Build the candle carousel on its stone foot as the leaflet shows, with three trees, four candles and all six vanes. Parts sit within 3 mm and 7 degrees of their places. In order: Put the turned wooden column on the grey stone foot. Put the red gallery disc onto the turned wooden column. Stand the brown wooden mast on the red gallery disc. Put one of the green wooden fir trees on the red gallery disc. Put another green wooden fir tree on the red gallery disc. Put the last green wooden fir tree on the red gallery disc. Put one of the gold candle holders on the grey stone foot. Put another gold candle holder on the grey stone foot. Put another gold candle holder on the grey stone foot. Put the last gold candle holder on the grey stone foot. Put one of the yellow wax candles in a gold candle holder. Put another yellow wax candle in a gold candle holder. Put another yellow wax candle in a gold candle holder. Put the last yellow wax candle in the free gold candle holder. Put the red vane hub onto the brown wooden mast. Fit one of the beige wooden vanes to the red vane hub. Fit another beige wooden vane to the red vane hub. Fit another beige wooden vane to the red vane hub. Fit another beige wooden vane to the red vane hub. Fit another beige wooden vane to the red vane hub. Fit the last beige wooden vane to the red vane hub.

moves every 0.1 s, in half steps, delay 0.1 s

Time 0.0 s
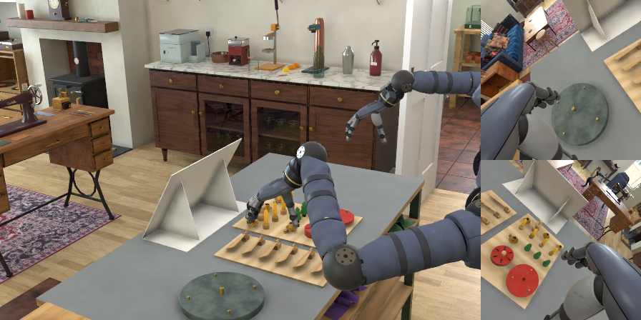C521 R598653701500600500409500541096t515488623i521606624m504606625r487607622l472604602e701612696 L517670591500600500591500459096t515512623i521394624m504394625r487393622l472396602e549659509

hold
L500494500
L500484500
L499468497500502500500
L496452492500506500500
L486444480500514500500
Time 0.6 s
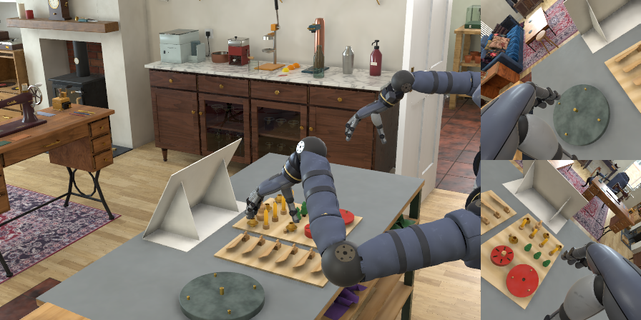C521 R598653701500600500409500541096t515488623i521606624m504606625r487607622l472604602e701612696 L516664590500600500591500458096t515512623i521394624m504394625r487393622l472396602e548655510

L476446468500526500500
L468452459500532500500
L467458456502532501500
L470468459502528501500
L474480465500522500500
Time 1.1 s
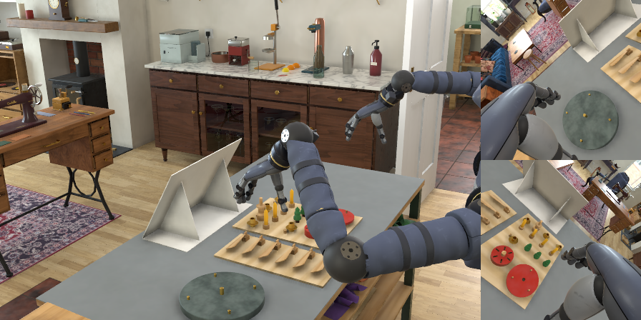C521 R598653701500600500409500541096t515488623i521606624m504606625r487607622l472604602e701612696 L509653581500600500578500438096t515512623i521394624m504394625r487393622l472396602e549651504

L482492474500514500500
L488504485500508500500
L495508492
hold
hold
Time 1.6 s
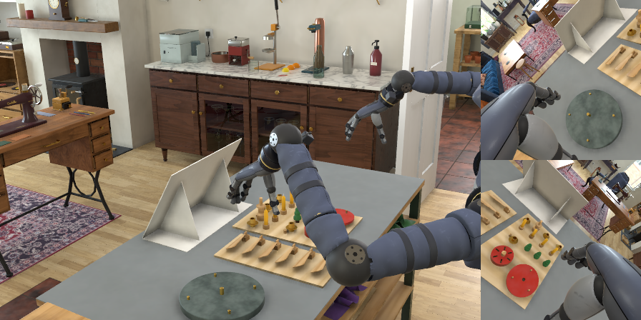C521 R598653701500600500409500541096t515488623i521606624m504606625r487607622l472604602e701612696 L506652576500600500572500430096t515512623i521394624m504394625r487393622l472396602e549651500

hold
R500494500 L500496500
R500480500e500482500 L500482500e501478498
R500464500e500464500 L500464500e501460498
R501452498e500454500 L500450500e500452500
R503448499e501452498 L503448499e499452504
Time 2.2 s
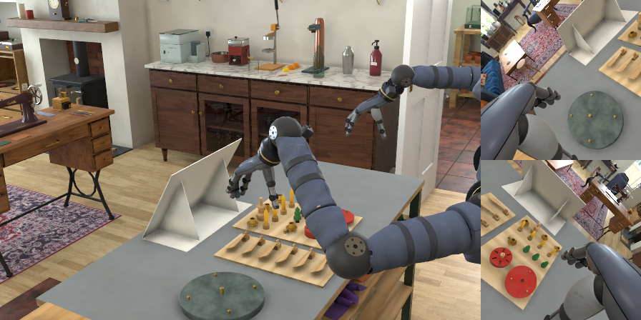C521 R598648701500600500409500541096t515488623i521606624m504606625r487607622l472604602e701608696 L505647576500600500572500430096t515512623i521394624m504394625r487393622l472396602e549646500

R502450501e501454498 L502450501e499454502
R500458500e500458500 L500458500e500458500
R498472499e501466503 L500474500e501466496
L500490500
hold
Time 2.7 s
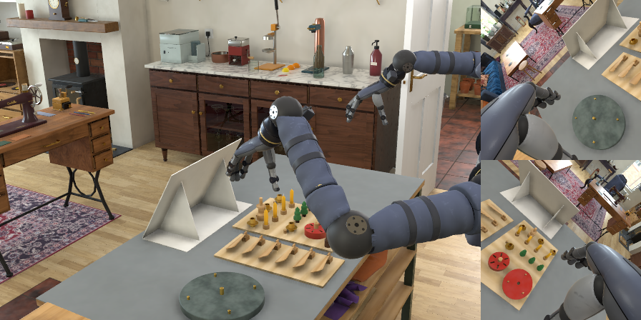C521 R598637701500600500409500541096t515488623i521606624m504606625r487607622l472604602e701597696 L506636576500600500572500430096t515512623i521394624m504394625r487393622l472396602e549635500

hold
hold
hold
B500500501
B500500507
B500500517
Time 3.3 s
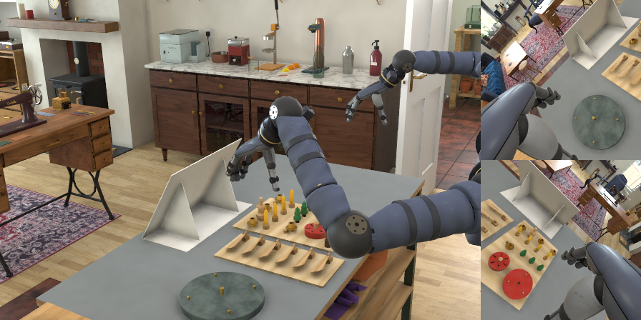C521 R598637701500600500409500541096t515488623i521606624m504606625r487607622l472604602e700596696 L506637576500600500572500431096t515512623i521394624m504394625r487393622l472396602e550635499

B500500528
L498500495 B500500538
R498500495 B500500548
B500500557
R499498497 L501500496 B500500564
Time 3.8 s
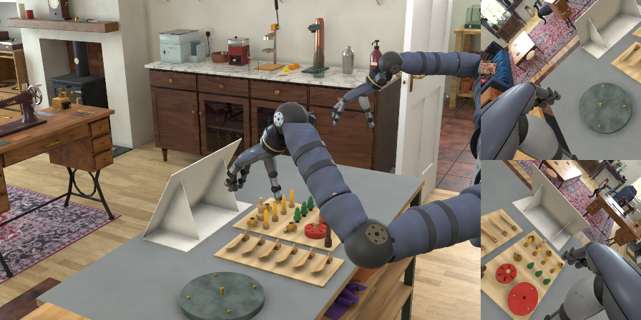C521 R584637693500600500405500530096t515488623i521606624m504606625r487607622l472604602e686596699 L505637558500600500579500439096t515512623i521394624m504394625r487393622l472396602e558635487

B500500570
B500500575
B500500578
R501500498 L501500498 B500500581
R501500498 B500500582
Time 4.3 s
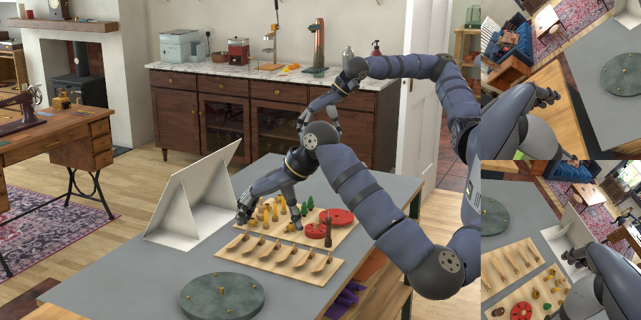C521 R550637663500600500400500502096t515488623i521606624m504606625r487607622l472604602e643596698 L515637511500600500593500464096t515512623i521394624m504394625r487393622l472396602e588635456

L501498498 B500500581
B500500579
B500500575
B500500570
B500500564
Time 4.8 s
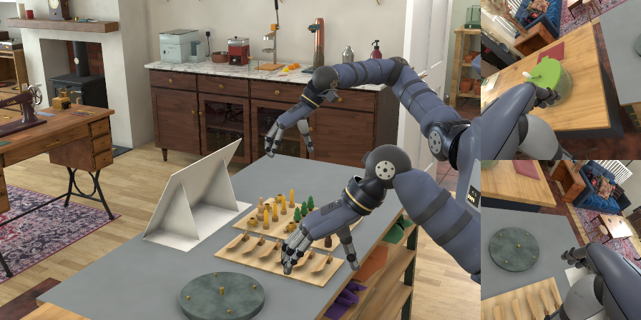C521 R528637625500600500404500473096t515488623i521606624m504606625r487607622l472604602e607596685 L537637469500600500600500493096t515512623i521394624m504394625r487393622l472396602e623635438

B500500557
L499500502 B500500548
R501500503 L499500504 B500500538
R501500504 B500500528
B500500518
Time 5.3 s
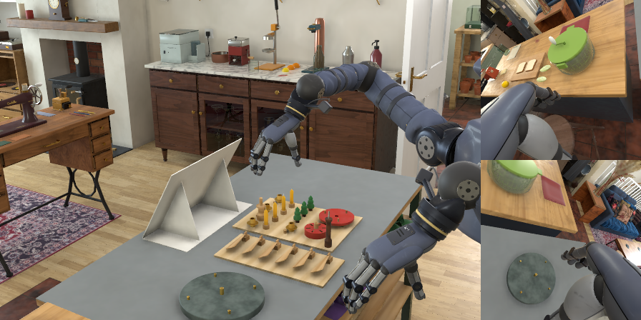C521 R520637600500600500410500457096t515488623i521606624m504606625r487607622l472604602e590596675 L555637448500600500600500510096t515512623i521394624m504394625r487393622l472396602e642635433

R501500504 L499498504
B504500493
B512500477
R497500503 L495502502 B521499462
L489504502 B528499449
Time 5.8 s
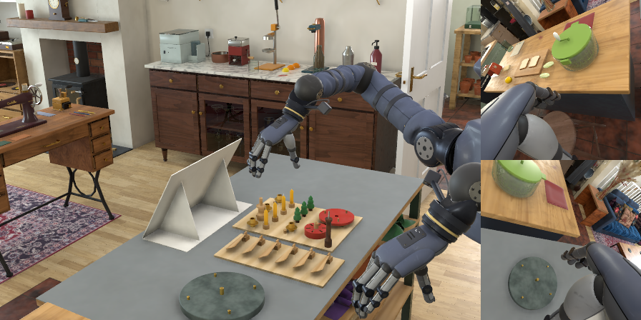C521 R519637598500600500410500456096t515488623i521606624m504606625r487607622l472604602e587596674 L555636447500600500599500511096t515512623i521394624m504394625r487393622l472396602e641635432

R490506503 B534498439
B539498431
L499498504 B541497427
B541497427
B539497430
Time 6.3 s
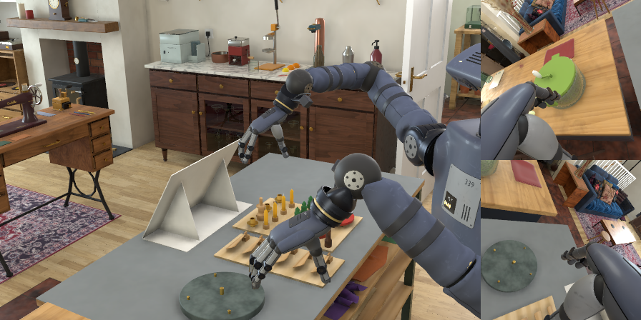C521 R512637625500600500403500478096t515488623i521606624m504606625r487607622l472604602e597597683 L513637470500600500599500488096t515512623i521394624m504394625r487393622l472396602e593635435

B535498438
B530498448
L505498498 B523499460
R505496498 L506498496 B515499474
L506498494 B506500489
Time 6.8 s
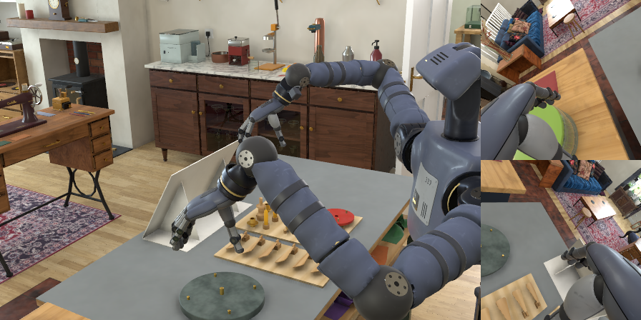C521 R512638652500600500400500499096t515488623i521606624m504606625r487607622l472604602e608597689 L479637500501600500594499467096t515512623i521394624m504394625r487393622l472396602e551635448

R504496495
hold
L503498497
hold
hold
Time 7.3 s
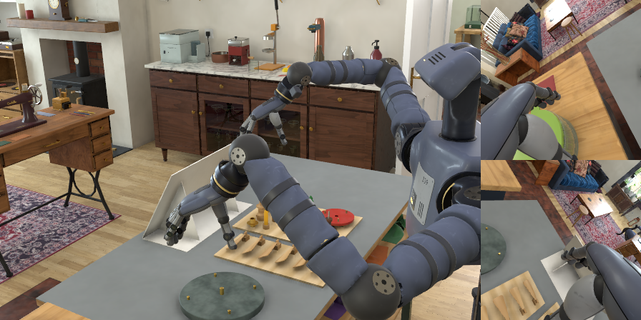C521 R513637653500600500400500501096t515488623i521606624m504606625r487607622l472604602e609596689 L477636501500600500594500465096t515512623i521394624m504394625r487393622l472396602e548635449

hold
hold
hold
hold
hold
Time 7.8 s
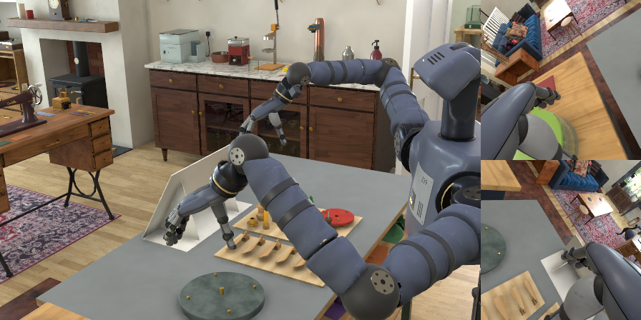C521 R513637653500600500400500501096t515488623i521606624m504606625r487607622l472604602e609596689 L477636502500600500594500465096t515512623i521394624m504394625r487393622l472396602e548635449

Rm500499500
Ri498500500m500485500r500492501l500499501
Ri496500500m500453485r500462496l502480507
Ri495500500m501446465r502438471l505448498
Rm502460454r502448450l507438471
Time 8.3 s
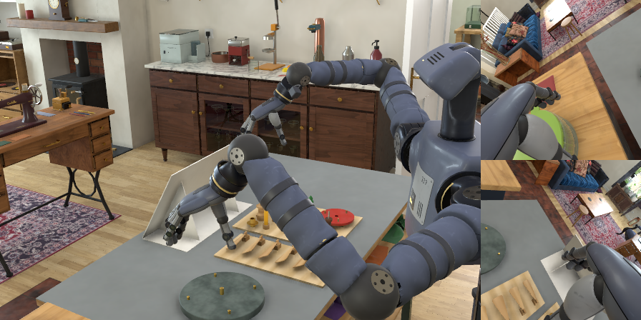C521 R512637653500600500400500501092t515488623i519606624m504584623r487592623l472598605e609596689 L477636502500600500594500465096t515512623i521394624m504394625r487393622l472396602e548635449

Ri498500500m502484466r503476452l505461452
Rl502488464
Rm501499495l500501484
Rr500500498
R501500504t500508501i500492501l500501497
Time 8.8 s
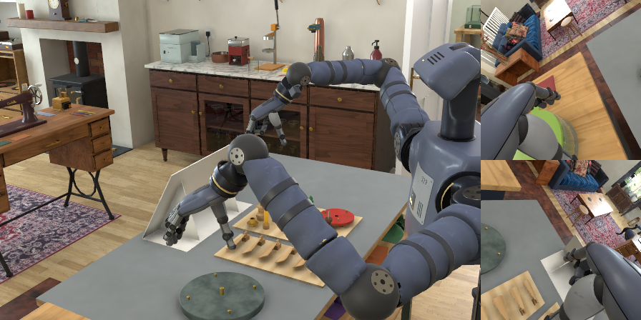C521 R512637653500600500400500501072t515488623i515605624m506544575r490540567l479539562e609596689 L477636502500600500594500465096t515512623i521394624m504394625r487393622l472396602e548635449

R500502513t500512501i500489501
R499512527t500513501i500488501
R499530544500498500500t500513500i500487500
R499548561500494500500t500513500i500486500
R498560576500490500500t500513500i500488500
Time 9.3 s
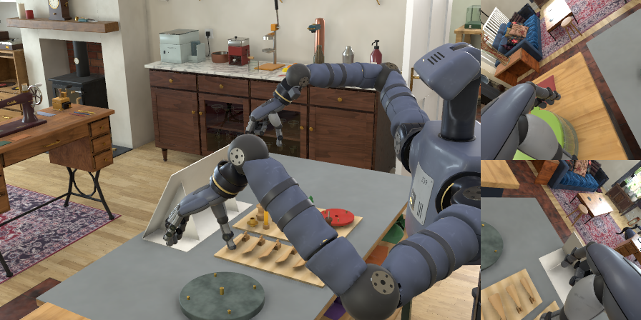C521 R512641660500600500400500500046t515505624i515587625m507544575r490540566l478539560e610607693 L477636501500600500594500465096t515512623i521394624m504394625r487393622l472396602e548635449

R497562573500488500500t500512500i500488500
R496556558500490500500t500510500i500495500
R496550547500490500500t500502500i500495500
R500554553503492499500t500502500
R501558562503490499500m500500499
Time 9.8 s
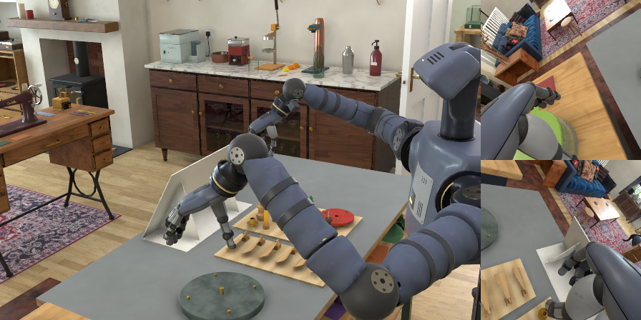C521 R511655676500600499400500491025t515519624i515575625m507544575r490540566l478539560e607639695 L477636502500600500594500465096t515512623i521394624m504394625r487393622l472396602e548635449

R501568573503488499500t501512498i501488498m500500497r500500498l501500498
R499574578502486501500t500502500i500499500m499500500r500500499l501500500
R497578578500486500500
R496578575500486500500m500500501r500500501
R495576571502488501500i499502500
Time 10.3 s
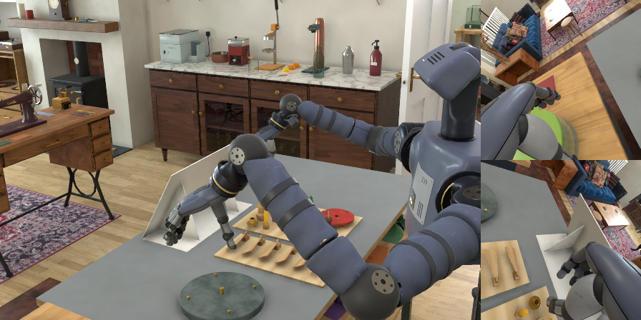C521 R511676697500600499402500479020t515523624i516571625m506544574r490540566l479539559e607654691 L477636502500600500594500465096t515512623i521394624m504394625r487393622l472396602e548635449

R496578569502488501500
R498578565502488501500
R498576559502488501500
R498570546502492501500
R498558529500496500500
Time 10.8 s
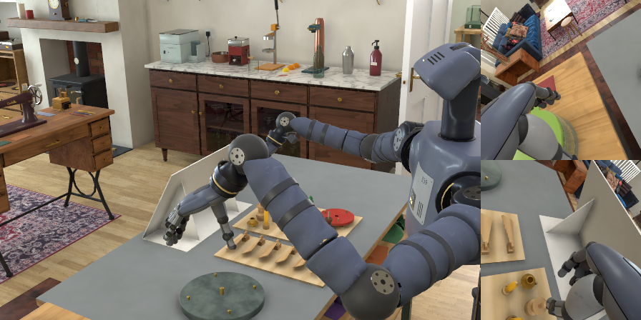C521 R511696714500600499405500468021t515522624i515572625m506544574r490540566l479539560e601659688 L477636502500600500594500465096t515512623i521394624m504394625r487393622l472396602e548635449

R500544517
R499530508
R501518503
hold
hold
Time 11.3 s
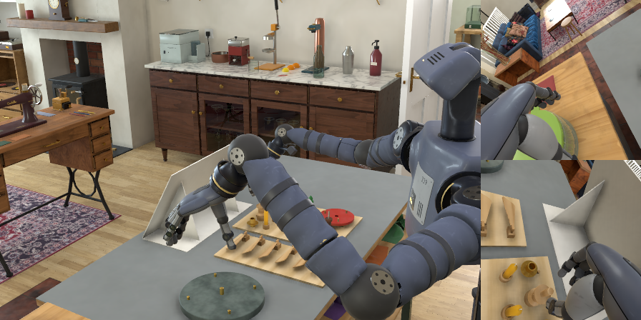C521 R511706717500600499406500467021t515522624i515572625m506544574r490540566l479539560e599662687 L477636502500600500594500465096t515512623i521394624m504394625r487393622l472396602e548635449

hold
R500508500502498501500t500506500i500496500
R500516500
R502528501i500496500
R502532501t500505500i500496500
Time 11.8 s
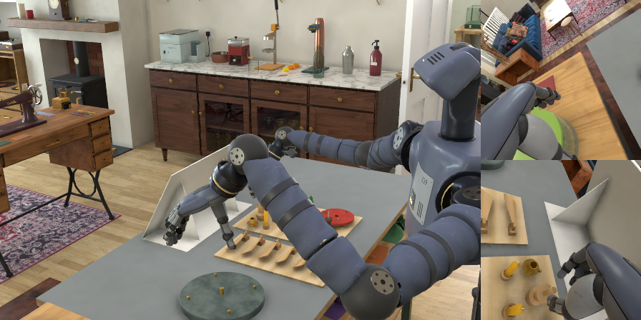C521 R511709717500600500406500466014t515527624i515568625m506544574r490540566l479539560e598663686 L477636502500600500594500465096t515512623i521394624m504394625r487393622l472396602e548635449

R500528500t500504500i500496500
R500518500t500504500i500496500
R500508500t500504500i500495500
Rt499504500i500495500
Rt500505500i501495500
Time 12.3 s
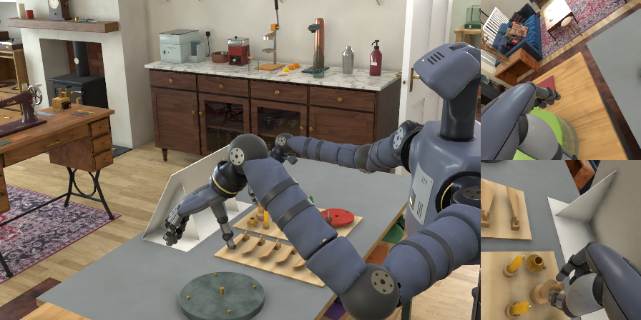C521 R511713717500600500406500466005t515533625i515562625m506544574r490540566l479539560e598665685 L477636502500600500594500465096t515512623i521394624m504394625r487393622l472396602e548635449

Rt500505500i501495500
Rt500505500i500495500
Rt500503499i500497499
R500498500t501509497i501492497m500500498r500500498l500500498
R500490500t501514495i502487495m500500497r500500497
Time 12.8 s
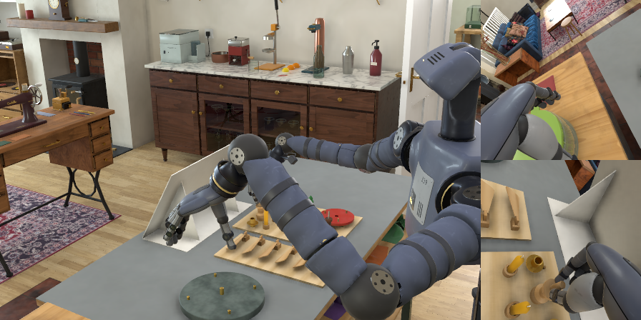C521 R511713717500600500406500466000t515536625i516559626m506544574r490540566l479539559e598665685 L477636502500600500594500465096t515512623i521394624m504394625r487393622l472396602e548635449

R500478500t501514495i502487495m500500497r500500497l500500497
R500464500t501515495i502485495m500500497r500500497
R499454496m500500497r500500497l501500498
R497436484m500500497r500500497l501501498e512472515
R493422468t502515495m500500497r500500497l501501498
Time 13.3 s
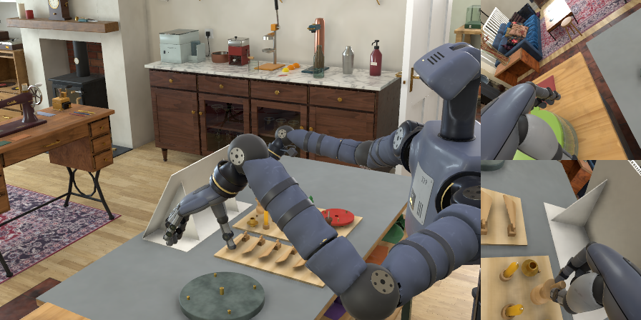C521 R510703716500600500406500466000t515537624i516558626m507544569r490540561l479540555e600661687 L477636502500600500594500465096t515512623i521394624m504394625r487393622l472396602e548635449

R485420437m500500497l500500498
R479428407m500500497r500501497l500500498
R475446387499498502500
R472464377m500500497l500501498
R469482374497498501500
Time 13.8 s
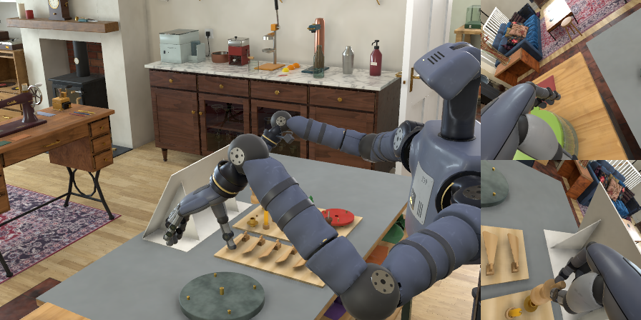C521 R504686692499600501406499465000t515537624i516558626m507544565r491541557l479541552e602658689 L477636502500600500594500465096t515512623i521394624m504394625r487393622l472396602e548635449

R467490373497498501500m500501498r499501499
R468498371
R471504370499498502500
R470508372r500502499l500501499
R470510372499498504500
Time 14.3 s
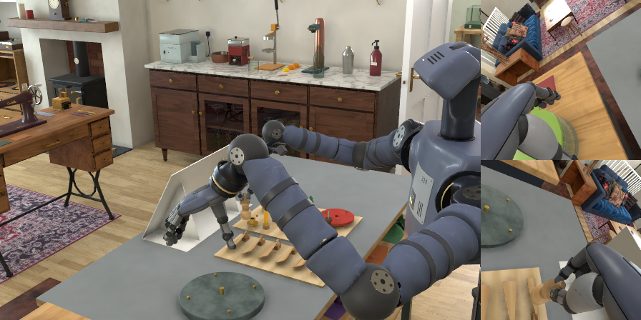C521 R497686661498600500407499464000t515537624i516558626m507545563r490542556l478541551e594663685 L477636502500600500594500465096t515512623i521394624m504394625r487393622l472396602e548635449

R468512371
R470516372497498501500
R470518372497498501500
R470520372499498502500
R471522375499498502500
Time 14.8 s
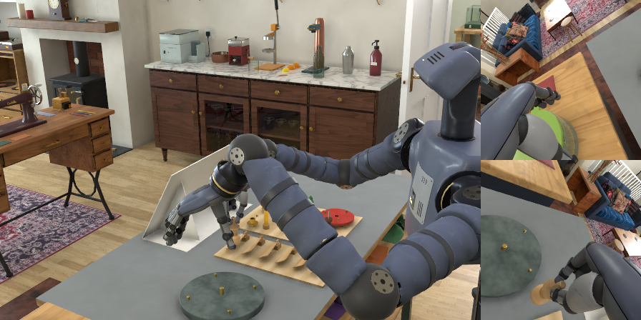C521 R487691623497600499407497463000t515537624i516558626m507545563r490543556l478542550e575674669 L477636502500600500594500465096t515512623i521394624m504394625r487393622l472396602e548635449

R471524381499498502500
R474528395499498502500
R479532411
R485536435
R490536456
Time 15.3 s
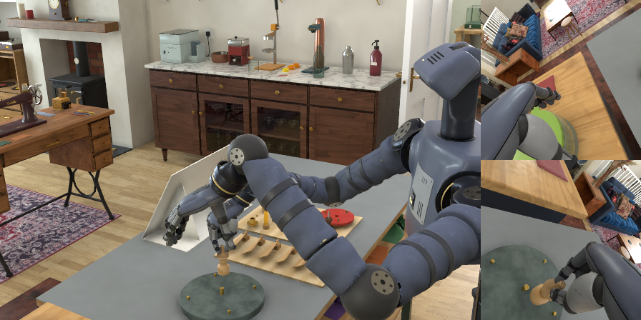C521 R481697599496600499408496461000t515537624i516558626m507545563r490543556l478542550e565680655 L477637502500600500594500465096t515512623i521394624m504394625r487393622l472396602e548635449

R497530478
R500522494
hold
hold
R500500500
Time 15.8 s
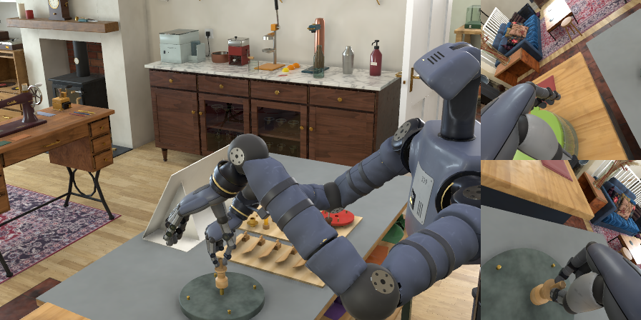C521 R480703595496600499408496462000t515537624i516558626m507545563r490543556l478542550e564683650 L477636502500600500594500465096t515512623i521394624m504394625r487393622l472396602e548635449

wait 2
R503506499499500502500
R503512499499500504500
R502516501
R500518500
R500520500
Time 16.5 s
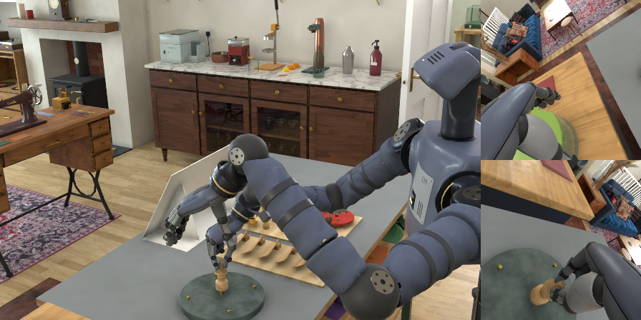C521 R480706595494600498408494462000t515537624i516558626m507545563r490543556l478542550e566684650 L477636502500600500594500465096t515512623i521394624m504394625r487393622l472396602e548635449

R500520500
R500516500
R500512500
R500506500
hold
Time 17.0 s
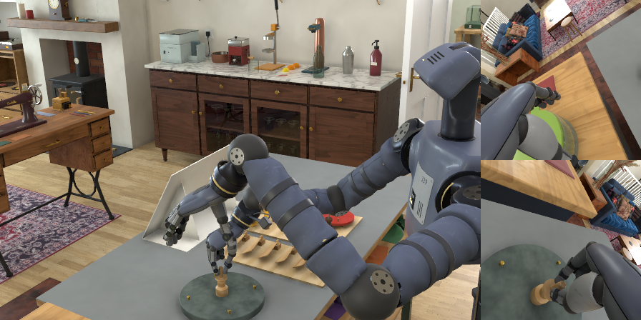C521 R480710595494600498408494462000t515537624i516558626m507545563r490543556l478542550e567685650 L477636502500600500594500465096t515512623i521394624m504394625r487393622l472396602e548635449

hold
Rt501507498i501493498
R500500500t500499500i500499500
Rt500498500i500501500
Rt500497500i500502500
Rt500497500i499504500
Rt500493500i499508500m500500502r500499502l500499501
R500498500t501499500i500501500m500498506r500496504l501498505
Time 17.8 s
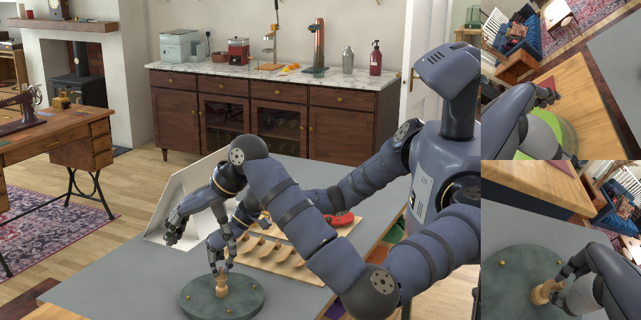C521 R480710595494600498408494462008t514531625i515563626m507545563r490543556l478542551e567685650 L477636502500600500594500465096t515512623i521394624m504394625r487393622l472396602e548635449

R500490500t501492500i500507500m500499504r500499505l500498504
R502478501t500486500i500514500m500499507r500499503l501498505
R502460505t500485499i500514499r500501504l500499504
R506444513m499500505l501499504
R517442540500502500500t500496500m499500503r500500503l500500502
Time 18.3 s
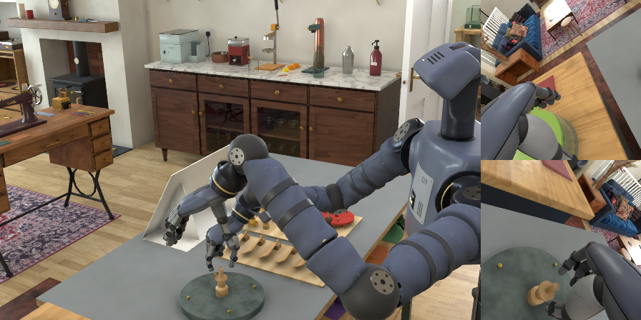C521 R480703596494600498408494462030t515516624i515578625m506543572r490541563l479539558e566683652 L477636502500600500594500465096t515512623i521394624m504394625r487393622l472396602e548635449

R530448570500504500500r500500502l500500501
R539462593501508498500m500500501l500500501
R544474601501512498500r500499501
R546486602501514498500r500499501
R548490601501514498500
